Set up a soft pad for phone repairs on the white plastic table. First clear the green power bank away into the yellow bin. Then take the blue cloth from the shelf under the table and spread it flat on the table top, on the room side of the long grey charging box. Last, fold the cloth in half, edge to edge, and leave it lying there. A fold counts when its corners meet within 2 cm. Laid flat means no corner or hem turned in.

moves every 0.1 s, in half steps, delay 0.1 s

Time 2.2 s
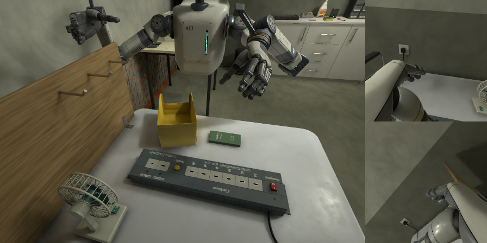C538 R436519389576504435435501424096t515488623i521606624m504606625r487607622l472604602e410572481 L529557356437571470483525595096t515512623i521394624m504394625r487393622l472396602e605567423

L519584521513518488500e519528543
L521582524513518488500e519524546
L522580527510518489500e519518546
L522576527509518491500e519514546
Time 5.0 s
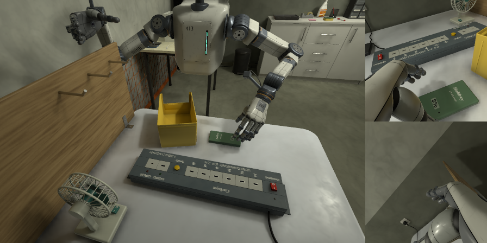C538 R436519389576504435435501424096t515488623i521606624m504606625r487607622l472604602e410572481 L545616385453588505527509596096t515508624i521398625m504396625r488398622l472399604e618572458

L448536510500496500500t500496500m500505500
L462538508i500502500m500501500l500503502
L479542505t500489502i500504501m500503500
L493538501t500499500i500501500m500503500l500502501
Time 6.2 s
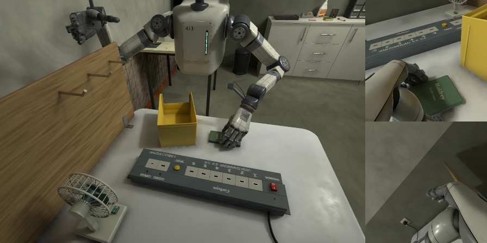C538 R436519389576504435435501424096t515488623i521606624m504606625r487607622l472604602e410572481 L536627387453588504526509596067t515494625i521413625m504412625r488409621l473412610e611583459

Lt500502500i500501500m500505500r499512500l500495499
Lt500497500i500502500m500500499r499508500
Lt500485500i500505500m500501500r499503500
Lt501474497i500512499m500504499r500501500l499497499
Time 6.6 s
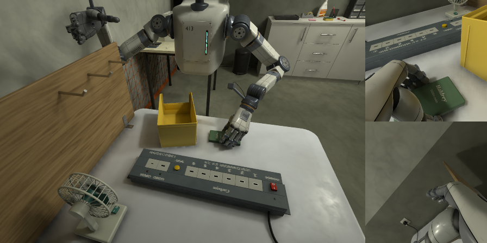C538 R436519389576504435435501424096t515488623i521606624m504606625r487607622l472604602e410572481 L536627386453588504526510596063t515495625i521417625m504416625r488418621l473412610e611583459

Lt501472496i500513499m500507499l499499500
Lt501472496i499515498m500510498
Lm500513498
hold
Lm501512498
L500498500503502499500
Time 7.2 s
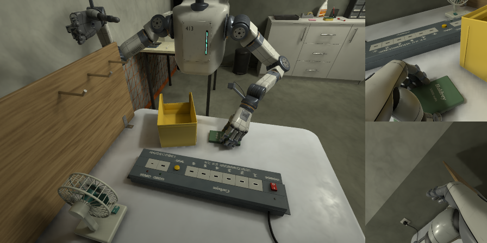C538 R436519389576504435435501424096t515488623i521606624m504606625r487607622l472604602e410572481 L536627387452588504526510596058t516490625i522420625m503416625r487416622l472411609e611583459

L494460499504514497500
L489416499506526496500
L487392500506532496500
L484392501506532496500e511452438
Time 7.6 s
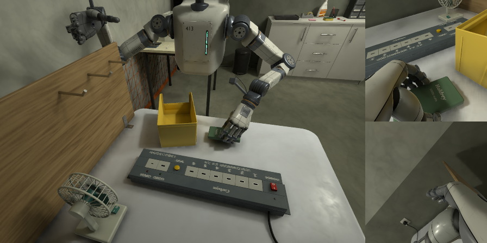C538 R436519389576504435435501424096t515488623i521606624m504606625r487607622l472604602e410572481 L535616387455588513538506592057t516490625i521420625m504415625r487416622l472411609e615574449

L481392502506534496500
L479396503504534496500
L470414510504536496500
L459438515506536496500
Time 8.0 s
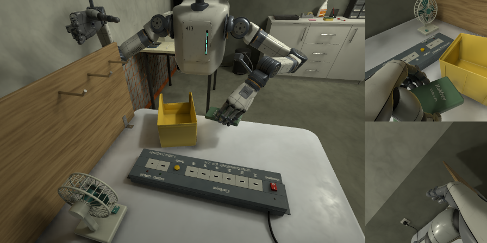C538 R436519389576504435435501424096t515488623i521606624m504606625r487607622l472604602e410572481 L532596388462589525558502582057t516490625i521420625m504415625r487416622l472411609e614569439

L451462518504534496500t499473496
L445480519501534494500
L439492523501536494500
L435500526501536494500
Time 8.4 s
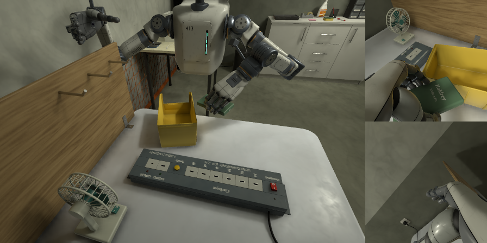C538 R436519389576504435435501424096t515488623i521606624m504606625r487607622l472604602e410572481 L522587393475590536577496563057t515490625i521420625m504415625r487416622l472411609e604572425

L432504528501536494500
L431506530501536494500
L431506530501536494500
L432508528500536496500
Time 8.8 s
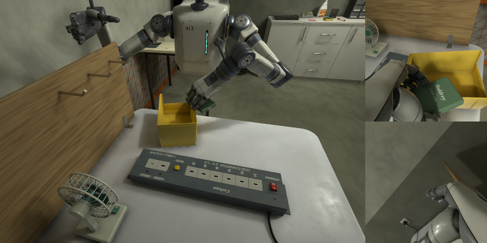C538 R436519389576504435435501424096t515488623i521606624m504606625r487607622l472604602e410572481 L509588399490590542591491540057t514490625i521420625m504415625r487416622l472411609e588574414

L432508528500536496500
L431506530501536494500
L430506532501534494500
L435506530500532496500
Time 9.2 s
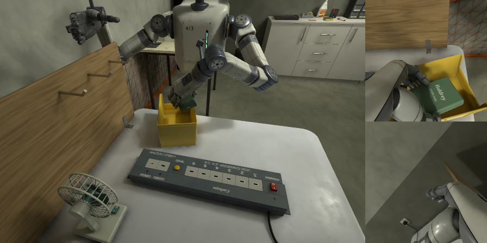C538 R436519389576504435435501424096t515488623i521606624m504606625r487607622l472604602e410572481 L494589405506590543598487513057t514490625i521420625m504415625r487416622l472411609e571574407

L461502519499520497500
L488500505
Lt502474496
hold
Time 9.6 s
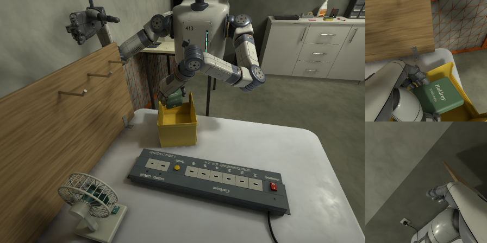C538 R436519389576504435435501424096t515488623i521606624m504606625r487607622l472604602e410572481 L486590410516590541599484498057t514490625i521420625m504415625r487416622l472411609e560572405

L502502501500500500500
L514526503
L524552505
L518572505
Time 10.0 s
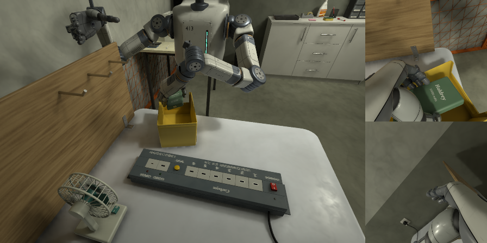C538 R436519389576504435435501424096t515488623i521606624m504606625r487607622l472604602e410572481 L487593410516590541599484498057t515490625i521420625m504415625r487416622l472411609e561574406

L508582502
L502586501498500499500
L500580500
L500562500
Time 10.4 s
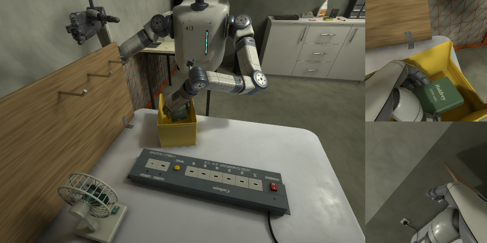C538 R436519389576504435435501424096t515488623i521606624m504606625r487607622l472604602e410572481 L489610410516590541599484498057t515490625i521420625m504415625r487416622l472411609e566581411

L500544500
L500532500
L500528500
L500516500
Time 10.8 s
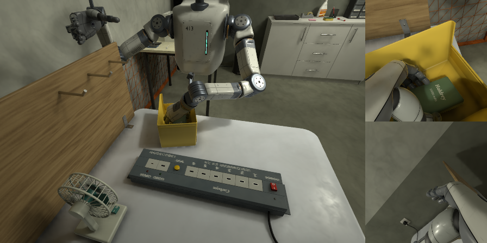C538 R436519389576504435435501424096t515488623i521606624m504606625r487607622l472604602e410572481 L489621410516590541599484498057t515490625i521420625m504415625r487416622l472411609e566584414

hold
L500502500
hold
R493500501499500497500t500501500r500498500l500499501 Lt500480497i499509499m501510498
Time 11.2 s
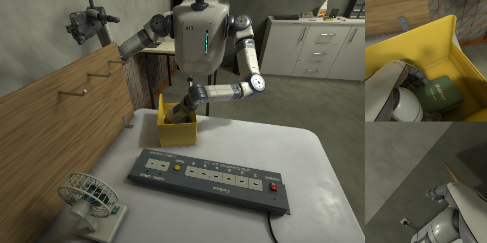C538 R436519389576504435435501424096t515488623i521606624m504606625r487607622l472604602e410572481 L489623410515590541599484498057t515490625i521420625m504415626r487416622l472411609e566585415

R454500506494504486500t500506502i500497501m500498500 Lt500493500i500503500m500503500r500501500
R412504509489508472500t500503501i500496501m500496500r500496500l500498501 Lt500501500i500499500m500499500r500499500l500499500
R396520515489508465500t500508502i500497501m500498500l500498501 Lt500503500i500496500m500497500r500497500l500497499
R400538517491506464500t500502500i500497500m500496500r500497500 Lt500501500i500498500m500499500r500499500l500499499
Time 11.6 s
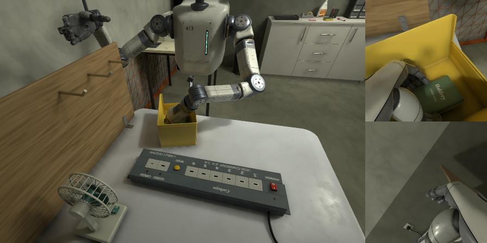C538 R427519390574493433433504426096t515492624i521603625m504604625r488604622l472603603e412576483 L489623410515590541599484498059t515492625i521420625m503414626r487415622l472411609e566585415

R410558519492506462500t500505501i500497501m500499500r500498500l500498501 Lt500502500i500496500m500498500r500497500l500497499
R419570522493506461500t500500499i500497500m500496500r500497500l500499500 L500494500t500505500i500492500m500495500r500495500l500495498
R430584523495504462500t500504500i500498500m500499500l500498501 L500458500i500492500m500496499l500498499
R441590524497504462500t500511502i500494501m500497501r500497500l500497502e555550506 L500420500
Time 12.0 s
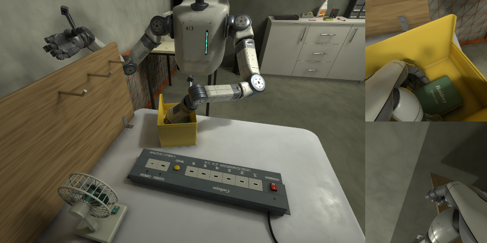C538 R406530394565469431433519428089t515496625i521599626m504601625r488601622l472600604e421587486 L489623410516590541599484498066t515494625i521415625m503411626r487411622l472407608e566585415

R452596525497504462500t500503500i500499500m500498500 L500402500t500501500i500498500
R462598526495504462500t500509501i500496501m500496500r500496500l500497502 L500402500
R470598528497504462500t500496498i500499499m500496499 L500402500
R476600530499506462500t500501500i500499500m500498500r500496500l500497501 L504402500m501500500
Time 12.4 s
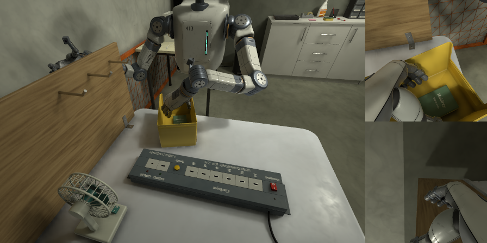C538 R394553400549447430440537430076t515505626i521595627m504597625r488596622l472597606e437599489 L490601410516590540599484498073t515498625i521410625m503409625r487409622l473411609e564577408

R481596533499506462500t500512500i500493500m500495500r500498500 L522414496
R486588531498506463500t500501500i500501500m500499500 L539430490502500501500
R493550519499504479500t500509500i500496500m500496500 L531462491
R497516505t500490499i500503499m500499500
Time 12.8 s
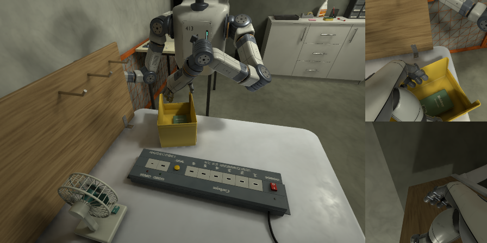C538 R390570406531437429448551432067t515510626i521590626m504593625r488594622l472594607e445603492 L494585409515590541599484498073t515497625i521410625m504409625r487409622l473411609e566571405

R500502500500500500500i500501499m500499500
Rm500501500
R499504502499500497500t500497499m500499500r500498500l500499501 L505500498i500501500r500502500l499498499
R495532515499502484500t500505500i500498500m500498500 L533500492499496502500t500495500i500504500m500502500
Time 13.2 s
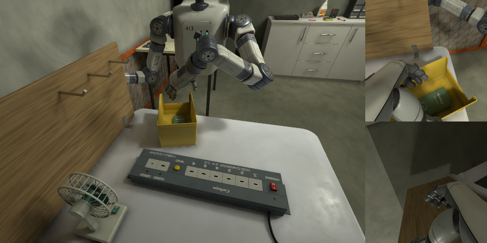C538 R389573407529436429449552432077t515501625i521593625m504593625r488594622l472594607e447604492 L496584409515590541599484498073t515498625i521410625m504409625r487409622l473411609e567571405

R490562529500506469500t500503500i500497500m500497500r500497500l500498501 L564502483497490505500t500496500i500503500m500504500r500503500l499499500
R488572537501508462500t500507500i500495500 L579502477498488508500t500492500i500505500m500503500
R486568540501510462500t500501500i500497500m500498500r500497500l500497501e526502538 L582504476498490508500t500498500i500502500m500504500r500503500l499500500
R486558537503510463500t500505500i500497500m500498500e514496552 L578508479496490507500t500495500i500505500m500502500
